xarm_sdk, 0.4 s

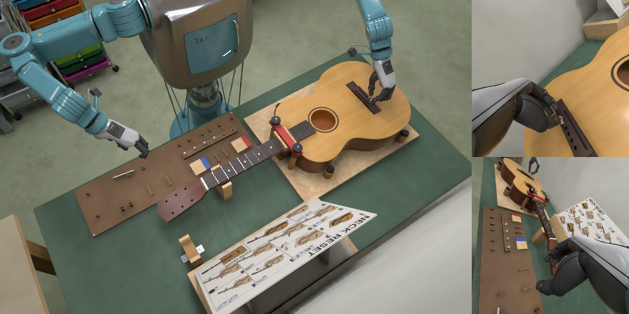R 366 -401 204, 0 0 -100, 77 64 0, 41, tips 15 19 125, 24 74 126, 6 74 125. L 564 385 152, 0 -2 -100, -100 0 0, 9, tips 15 -35 124, 24 -59 125, 7 -59 125. Base. Camera 919 -389 1089, -38 24 -89, 52 85 0
right.set_servo_cartesian([366.3, -400.9, 204.0, 180.0, 0.3, 130.0])
right.set_gripper_position(359)
right.move_thumb(14.9, 18.9, 124.6)
right.move_index(24.3, 74.4, 125.7)
right.move_middle(6.3, 74.3, 125.5)
left.set_servo_cartesian([564.2, 385.0, 151.5, -179.8, -0.9, -89.9])
left.set_gripper_position(80)
left.move_thumb(14.9, -35.1, 124.1)
left.move_index(24.1, -58.9, 125.3)
left.move_middle(6.7, -59.4, 124.9)
base.move(0.0, 0.0, 0.0)

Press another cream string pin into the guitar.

right.set_servo_cartesian([366.1, -400.8, 203.7, 180.0, 0.3, 130.0])
right.move_thumb(14.7, 18.9, 124.6)
right.move_middle(6.3, 74.4, 125.0)
left.set_servo_cartesian([565.5, 384.5, 145.0, -180.2, -0.1, -89.9])
left.set_gripper_position(82)
left.move_thumb(14.9, -34.9, 124.2)
left.move_middle(6.7, -59.3, 124.8)
